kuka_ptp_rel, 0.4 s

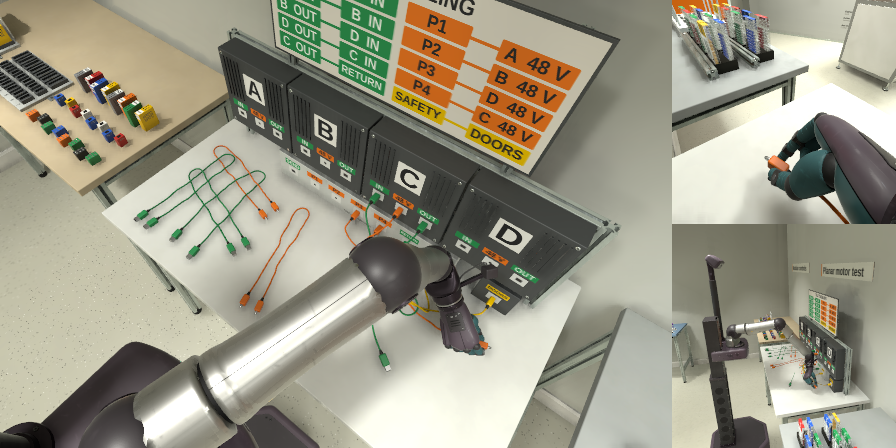R joints 19 81 9 60 111 -66 6, 595 -307 867, 33 -47 -82, -82 -58 0, 3, tips 19 35 125, 15 61 126, 7 45 63, -10 43 56, -22 42 51. Torso joints 825. Base. Camera 155 -194 1760, 46 32 -83, 60 -80 3

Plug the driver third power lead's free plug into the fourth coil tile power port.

PTP_REL {A1 0.19, A2 0.04, A3 0.02, A4 -0.05, A5 -0.04, A6 0.15, A7 -0.14}
GRIP(0.0)
SET_thumb({thumb_x -0.6, thumb_y -1.0, thumb_z -0.5})
SET_index({index_x 0.8, index_y -1.0, index_z -1.2})
SET_base({forward -1.1, left -24.6, turn_left -0.01})
